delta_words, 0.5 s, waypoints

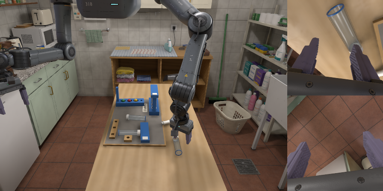R -569 443 768, 10 99 -11, -51 -4 -86, 94. L 187 613 766, 16 96 21, -78 -1 62, 57. Base. Camera 687, 0 45 89, 100 0 0

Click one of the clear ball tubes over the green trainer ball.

R right 0 L left 16 down 7 away 18 tipaway 7 ccw 34 tipright 3 B500500500
